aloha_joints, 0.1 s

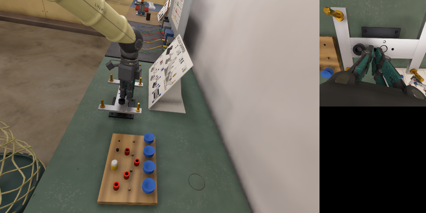R joints 136 5 33 91 -31 -56 61, 775 12 957, -1 0 -100, 35 94 0, 8. Torso joints 536. Camera 762 -584 1390, 21 75 -62, 98 -13 17
[2.371, 0.086, 0.574, 1.594, -0.540, -0.972, 1.071, 0.07, 0.536]

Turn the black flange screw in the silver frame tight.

[2.371, 0.086, 0.574, 1.593, -0.541, -0.974, 1.068, 0.00, 0.536]
